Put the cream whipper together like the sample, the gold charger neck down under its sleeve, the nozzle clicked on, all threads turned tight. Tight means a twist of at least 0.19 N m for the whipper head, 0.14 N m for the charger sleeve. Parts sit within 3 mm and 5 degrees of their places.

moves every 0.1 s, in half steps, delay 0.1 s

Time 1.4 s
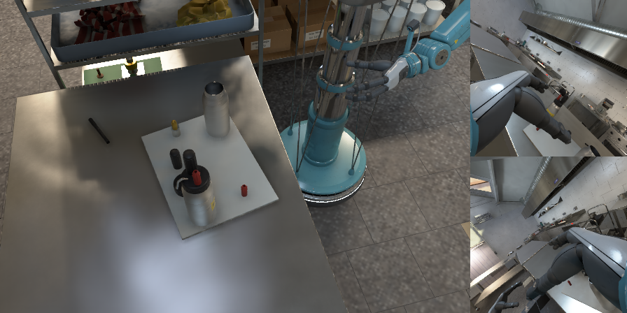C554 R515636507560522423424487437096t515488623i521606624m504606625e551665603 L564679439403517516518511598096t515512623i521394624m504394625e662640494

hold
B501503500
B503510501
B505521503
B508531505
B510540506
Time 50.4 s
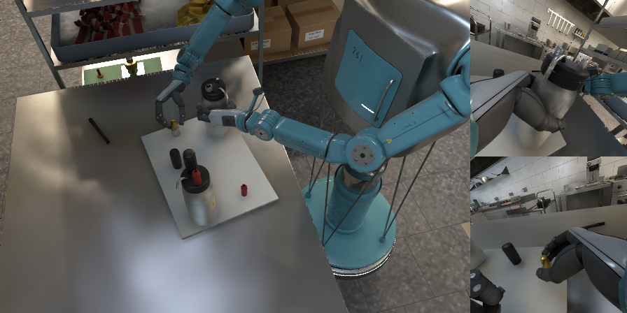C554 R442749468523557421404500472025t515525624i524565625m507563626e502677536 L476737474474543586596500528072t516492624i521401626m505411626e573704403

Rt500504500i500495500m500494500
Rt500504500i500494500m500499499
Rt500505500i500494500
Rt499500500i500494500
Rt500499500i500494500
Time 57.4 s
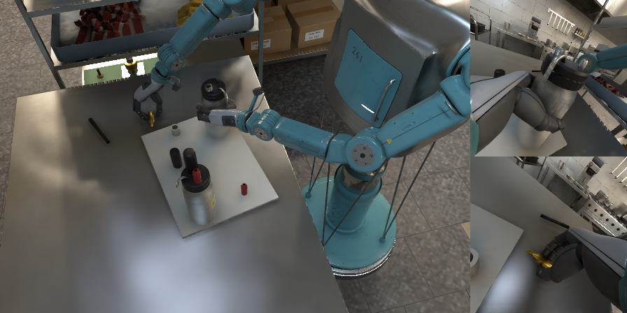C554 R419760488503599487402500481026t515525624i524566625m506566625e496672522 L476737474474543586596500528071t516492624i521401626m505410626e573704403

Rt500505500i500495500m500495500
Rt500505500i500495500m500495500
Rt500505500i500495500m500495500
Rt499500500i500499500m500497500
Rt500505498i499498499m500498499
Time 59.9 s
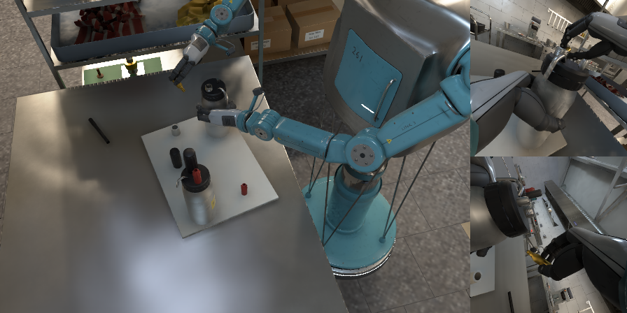C554 R450708477431564468492448415012t515532624i524559625m506559625e524668568 L476737474475543586596500528071t516492624i521401626m505410626e573704403

R567442476530472565500e513464520
R571448473532476565500
R571458471532480563500
R567468472532486557500
R551486480524492543500
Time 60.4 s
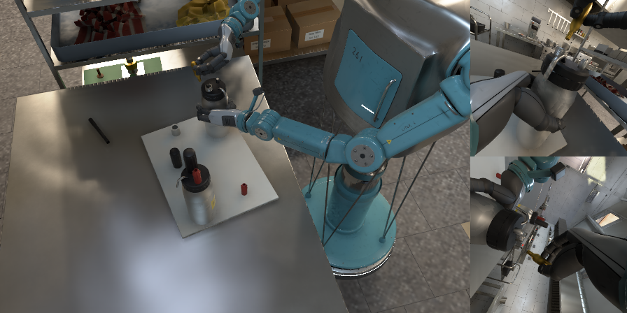C554 R468693470411526463534484407012t515532624i524559625m506559625e527658573 L476737474475543586596500528071t516492624i521401626m505410626e573704403

R530506487515496529500
R514518495507498514500
R504518498
R500512500
hold
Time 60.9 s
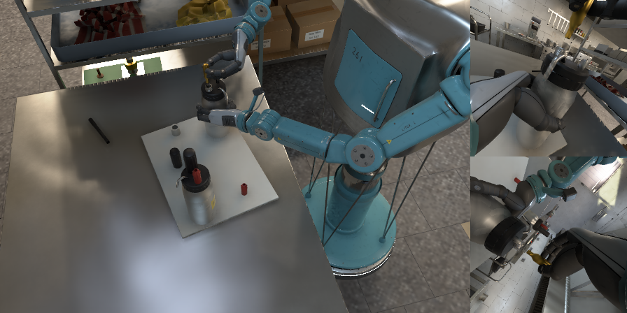C554 R475695468408514462538500407012t515532624i524559625m506559625e527660573 L476737474475543586596500528071t516492624i521401626m505410626e573704403

hold
R498500500502500498500
R500502500504500498500
R502504500504500500500
R502510500504500500500
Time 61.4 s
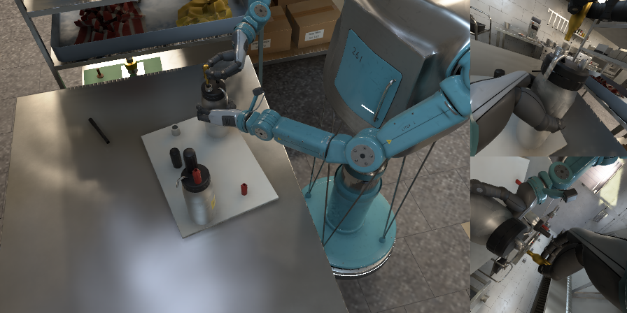C554 R475695468408515463538502408012t515532624i524559625m506559625e527660573 L476737474475543586596500528071t516492624i521401626m505410626e573704403

R500516498
R500520500
R500520500
R498520500
R498516500
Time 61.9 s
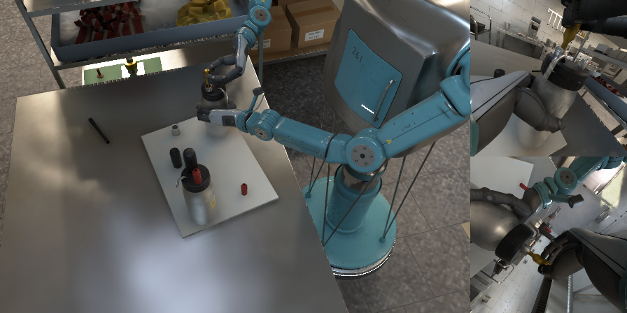C554 R475699467408516463538503408012t515532624i524559625m506559625e527663573 L476737474475543586596500528071t516492624i521401626m505410626e573704403

R500510500
hold
hold
R498502502
hold
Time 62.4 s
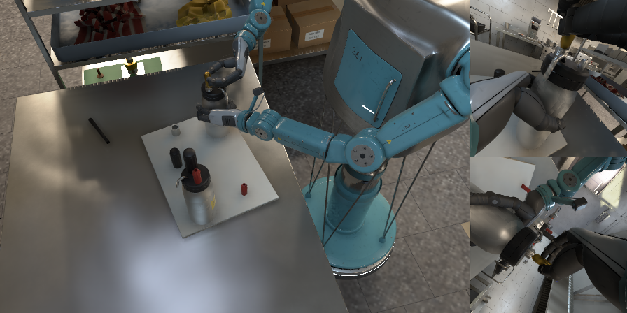C554 R475701467408516463538503408012t515532624i524559625m506559625e527665572 L476737474475543586596500528071t516492624i521401626m505410626e573704403

hold
R500500500t501510498i499495499m500495498
R500498500t500503499i500498499m500498499
Rt500499500i500501500m500501500
hold
Rt500499500i500502500m500502500
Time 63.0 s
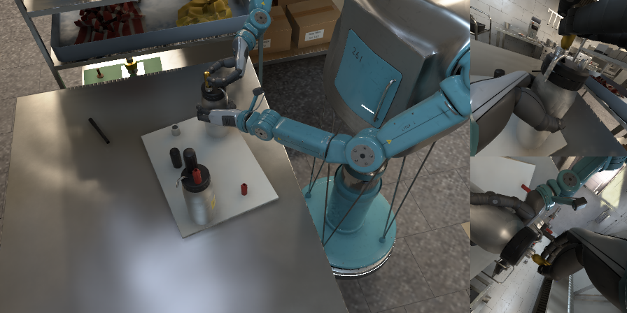C554 R475701467408516463538503408015t515530624i524559625m506559625e527665572 L476737474475543586596500528071t516492624i521401626m505410626e573704403

Rt500498500i500503500m500503500
R500492500t500494500i500507500m500507500
R502482500t500489500i500512500m500512500
R506466502t500485500i500516500m500516500
R506454504500500498500t500483500i500518500m500518500
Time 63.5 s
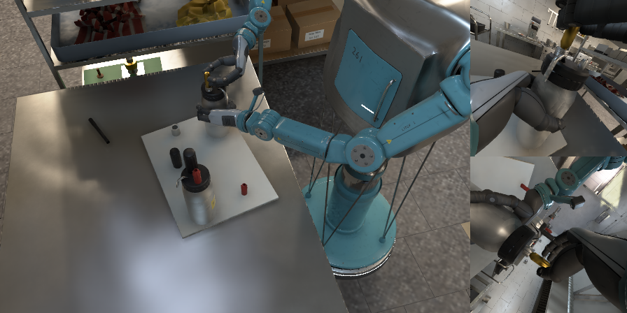C554 R475699468408516463538503408028t515524624i524567625m506567625e527663573 L476737474475543586596500528071t516492624i521401626m505410626e573704403

R494454504494502492500t500489500
R476462503489504482500
R446482500479508465500
R422502499472514453500
R412512497466520445500
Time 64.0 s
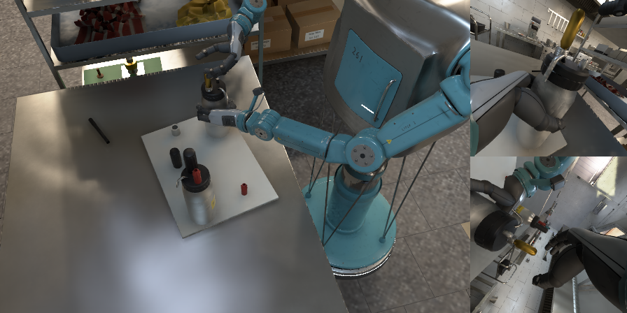C554 R470690468410526464534490407061t515509625i524585625m506585625e526656573 L476737474475543586596500528071t516492624i521401626m505410626e573704403

R416516493464524441500
R432516486466528441500 Lt501470496m498513498
R453516478468534441500
R469516473472538441500
R475516471476542441500
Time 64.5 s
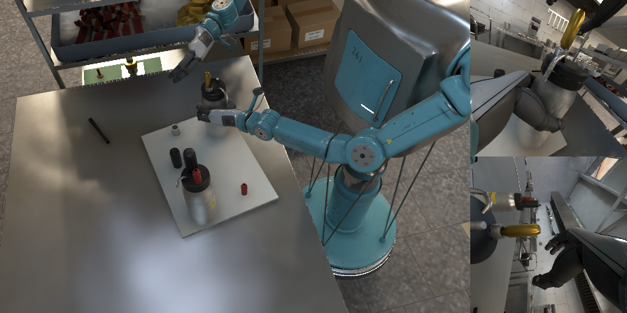C554 R451695466426560470495451413062t515508625i524585625m506585625e518665565 L476737474474543586596500528072t516492625i521401626m504410626e573704403

R477516471480546441500e462522451
R477516471482550443500e460526441
R477516469486552447500e459532428
R479520469490554450500e459534416
R481532463494558454500e464538403
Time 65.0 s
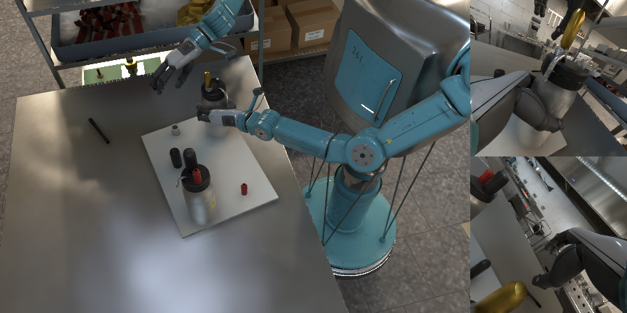C554 R446701458456588482435456438062t515508625i524585625m506585625e508673550 L476737474474543586596500528072t516492625i521401626m504410626e573704403

R488548458495562460500e470540389
R494566450495568466500e480544377
R498580446497570470500
R500586444501570472500
R500588446505566476500
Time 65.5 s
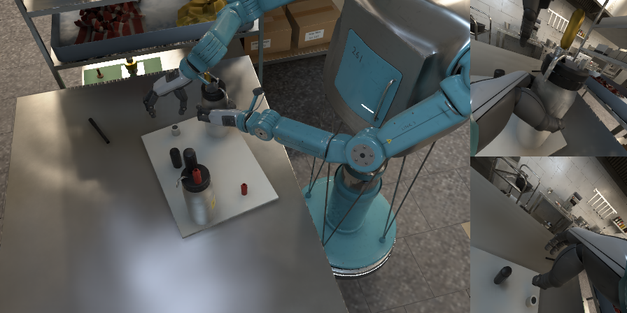C554 R444715446486599493402485491062t515508625i524585625m506585625e501683520 L476737474474543586596500528072t516492625i521401626m504410626e573704403

R502582456505554482500
R501572470504538488500
R501552486504522494500
R500530496
R498514500
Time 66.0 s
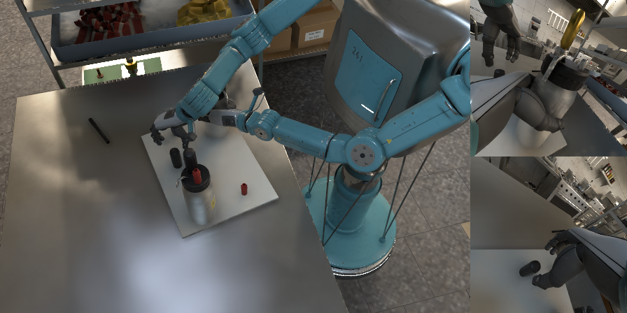C554 R446735436501600500406501533062t515508625i524585625m506585625e505687492 L476737474474543586596500528072t516492625i521401626m504410626e573704403

hold
hold
hold
R500502500500506500500t500505500i499495500m500495500
R500502500500514500500t500506500i499497500m500498500
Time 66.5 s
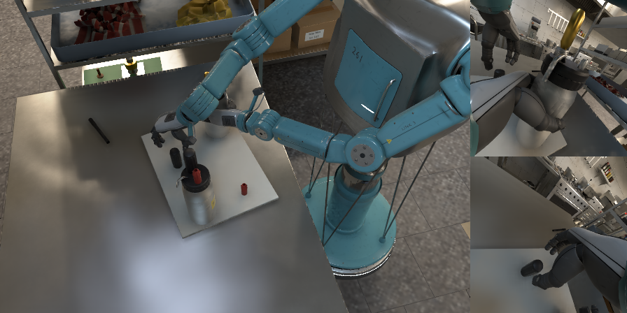C554 R445737436500600500406500534062t515509625i524585625m506585625e506687492 L476737474474543586596500528072t516492625i521401626m504410626e573704403

R500504498500522500500t500503500i500498500
R500510500500528500500t500502500i500499500m500499500
R500520500500520500500t500506499i500496500m500496499
R500530500500510500500t500501500i500499500m500499500
R500540500500504500500t500499500m500499500
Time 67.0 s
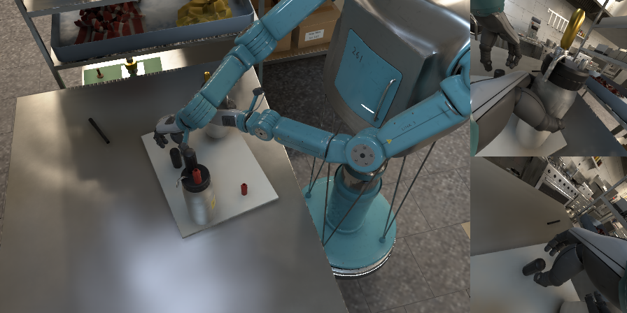C554 R446740436500600500414500551050t515516624i524580625m506580625e507686485 L476737474474543586596500528072t516492625i521401626m504410626e573704403

R500540500i500501500
R500532500
R500520500
R500510500
hold
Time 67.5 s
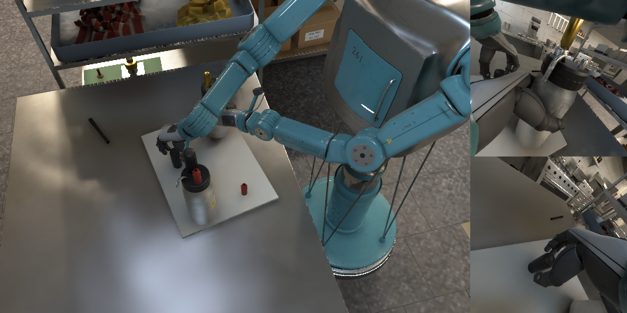C554 R446748436500600500414500552052t515514624i524580625m506580625e509688482 L476737474474543586596500528072t516492625i521401626m504410626e573704403

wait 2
Rt500505500i500495500m500495500
hold
Rt500505500i500495500
Rt500504500i500496500m500496500 Lt500470496
Rt500504500i500496500m500496500
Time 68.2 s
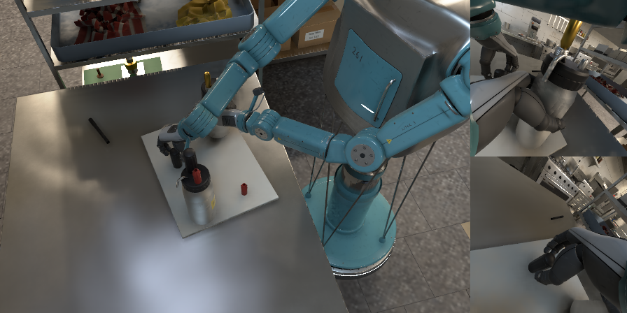C554 R446748436500600500414500552042t515518624i524575625m506576625e510688482 L476737474474543586596500528072t516492625i521401626m504410626e573704403

Rt500504500i500496500m500496500
Rt500504500i500496500m500496500
Rt500504500i500496500m500496500
Rt500504500i500496500m500496500
Rt500504500i500496500m500496500
Rt500505500i500496500m500496500
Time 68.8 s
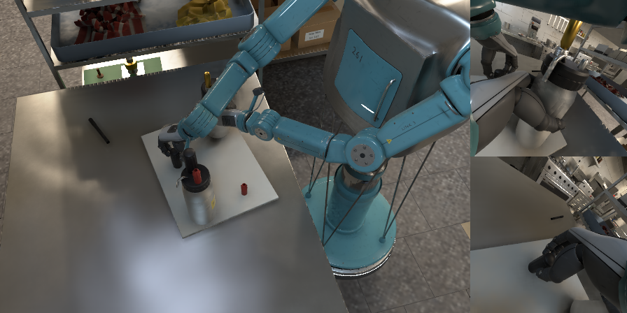C554 R446748436500600500414500552029t515524625i524568625m506569625e510688482 L476737474474543587596500528072t516492625i521401626m504410626e573704403

Rt500505500i500496500m500496500
Rt499500500i500501500m500496500
Rt500503499i500499500m500499500
Rt501509498i499496499m500498499
Rt501513497i499494499m500497498
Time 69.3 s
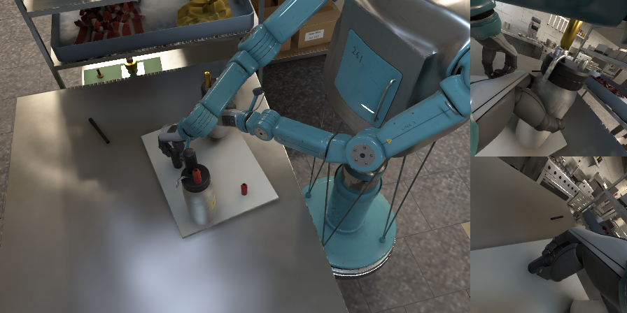C554 R446748436500600500414500552024t515526625i524566625m506565625e510688482 L476737474474543587596500528072t516492625i521401626m504410626e573704403

R500496500t501510498i499496499
R500488500i500495499m500495499
R500472500500498500500t500509498m500495499e489494518
R504452502500494500500t500510497e483494527
R512434504500486500500m500495498e480498545
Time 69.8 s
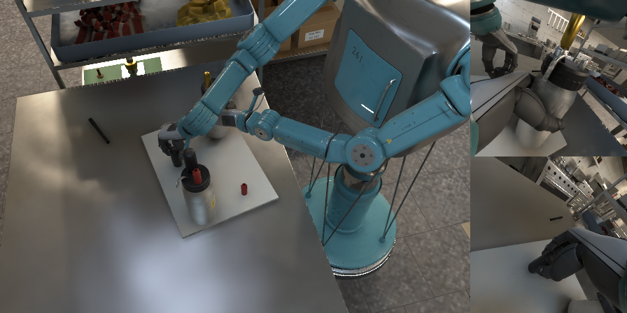C554 R446745436500600500414500551022t516529625i524565626m506565625e508687484 L476737474474543587596500528072t516492625i521401626m504410626e573704403

R524420507500472500500i499494498
R534410511500458500500t501512497m500494497
R542402514500450500500t501513496i499493498
R545400516500446498500
R546400514500444498500e478472565
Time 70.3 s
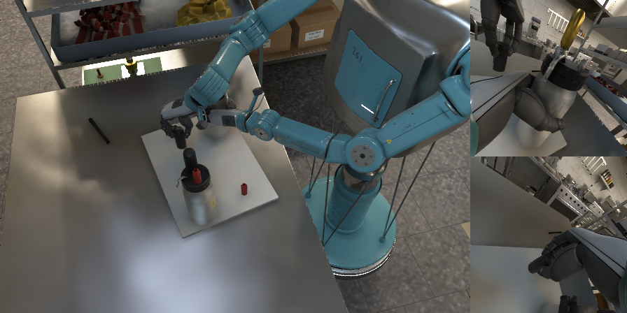C554 R453723438499600499403499524021t515529624i524565625m506565625e503687500 L476737474474543587596500528072t516492625i521401626m504410626e573704403

R546400514500444498500t501513497m500494498e478464557
R548400514502444498500e480462547
R546400514502444500500e482462541
R544400514500444500500
R540412513500440498500
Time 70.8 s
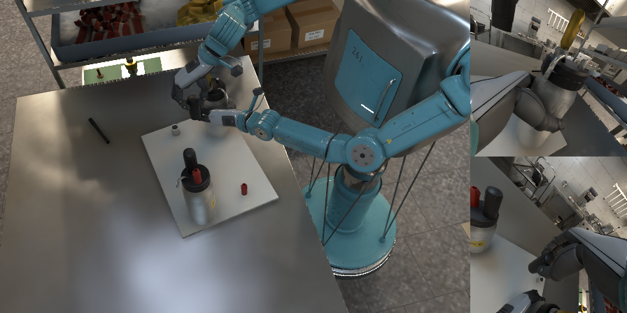C554 R466696442499600500404499473021t515529624i524565625m506565625e498678515 L476737474474543587596500528072t516492625i521401626m504410626e573704403

R534430513500436498500
R522454513500432498500
R512478512500426498500
R503494514500424498500 Lt499470496m500513499
R501500514498422498500
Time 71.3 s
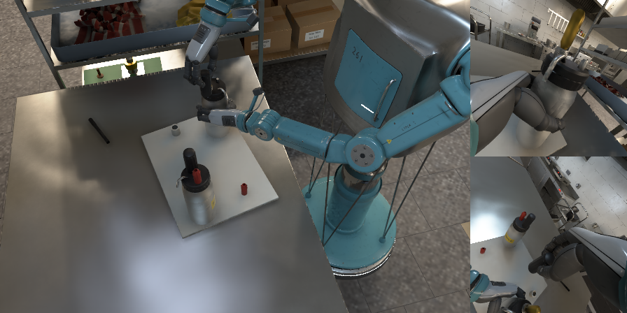C554 R474680446500600501437500422021t515529624i525565625m506565625e496671525 L476737474474543587596500528072t516492625i521401626m504410626e573704403

R501502514498422500500
R501502514500422500500
R501502514500420500500
R502502512500420500500
R501502514500420500500
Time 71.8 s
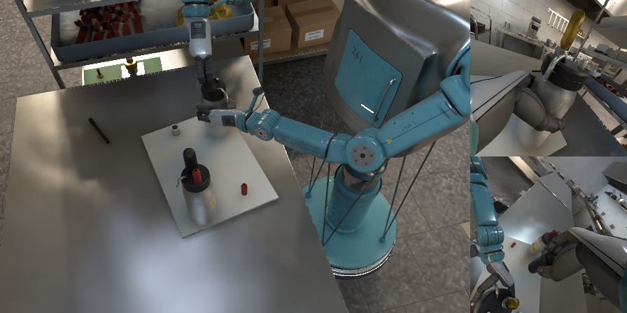C554 R475680450500600500505500400021t515529624i525565625m506565625e497670527 L476737474475543586596500528072t515492625i521401626m504410626e573704403

R503502514500420502500
R504502512500420502500e485466467
R504502512502422502500e481442475
R501500516502422500500e485438477
R499500518500422500500t502513497e487436474
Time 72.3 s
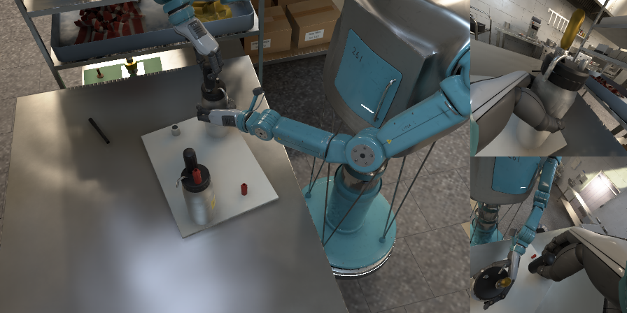C554 R476681453500600500572500430021t515529624i525565625m506565625e493662519 L476737474474543586596500528072t515492625i521401626m504410626e573704403

R497494522500424500500e491440472
R495488530500430502500e493432480
R493484534500432502500e498414490
R491484540500434500500e504400494
R490488542502440500500e510404492 Le500502500
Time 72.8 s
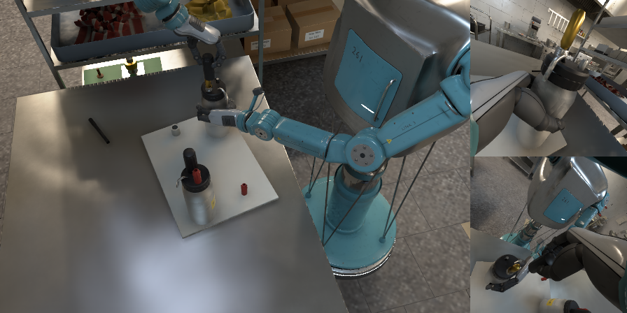C554 R475678460499600499600500491021t516529625i525565625m506565625e490644513 L476737474475543586596500528072t515492625i521401626m504410626e573704403

R491500534502454500500e510440494
R493514522500470500500e504478496
R496522512500486500500e500498500
R498520504
R500510500
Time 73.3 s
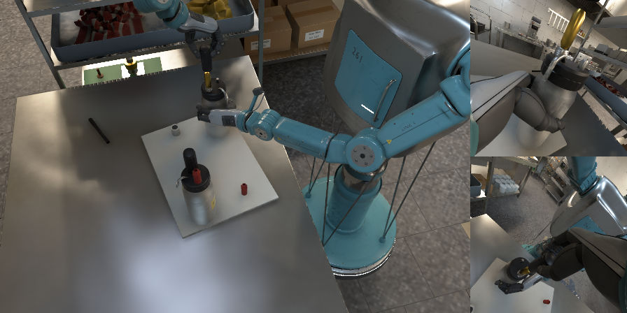C554 R473679467500600499596500528021t516529625i525565625m506565625e492630512 L476737474475543587596500528072t515492625i521401626m504410626e573704403

hold
Lt501470496
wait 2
R498502500
R496506500
R496514500
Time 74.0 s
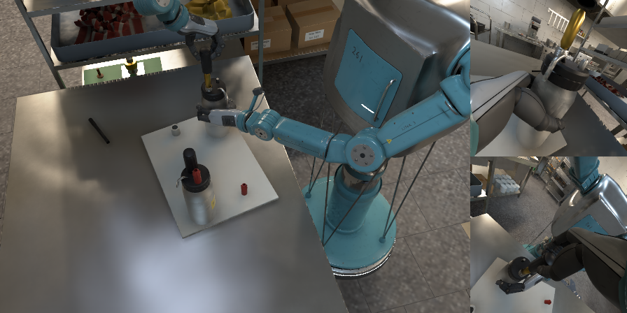C554 R473681467500600500596500528021t516529625i525565625m506565625e492631512 L476737474475543586596500528072t515492625i521401626m504410626e573704403

R496520500
R498526498
R500532498
R502536500
R500536500
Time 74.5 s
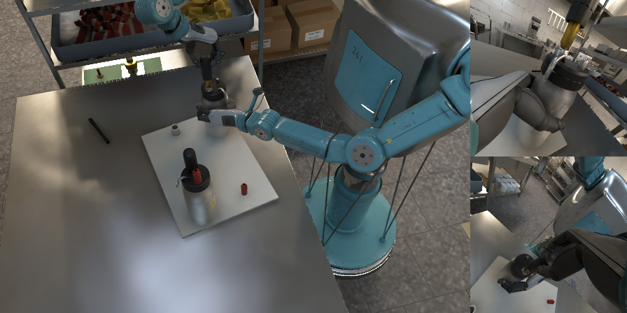C554 R473688467500600500596500528021t516529625i525565625m506565625e491634512 L476737474475543586596500528072t515492625i521401626m504410626e573704403

R500536500
R500532500
R500526500
R498520500
R498514500e498500494
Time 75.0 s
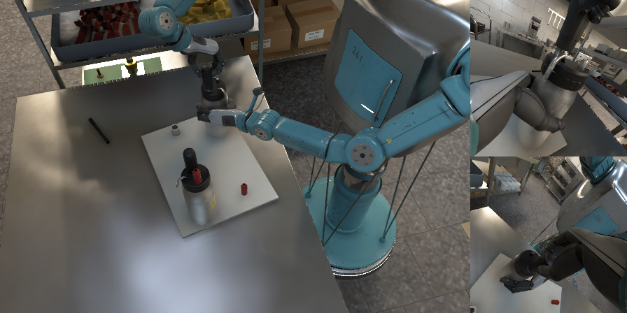C554 R473696467500600500596500527021t516529625i525565625m506565625e491639512 L476737474475543586596500528072t515492625i521401626m504410626e573704403

R500508500
R500504500
hold
hold
R498502502502514500500t502515495i498492498m500493497
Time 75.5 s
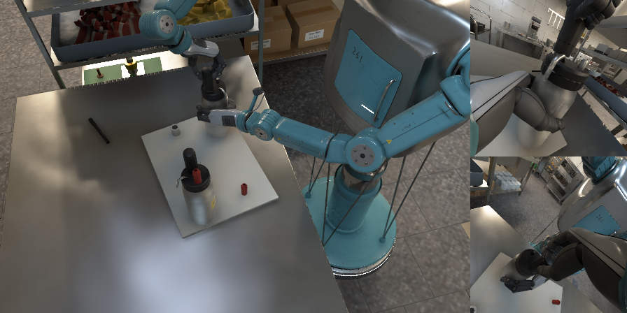C554 R473697467500600500596500528021t516529625i525565625m506565625e491639512 L476737474475543586596500528072t515492625i521401626m504410626e573704403

R498504502502534500500t502518494i498491497m499492497
R498504502500566500500m499491497
R500504504498590500500e507498572
R500504506498602500500
R500504504500606500500
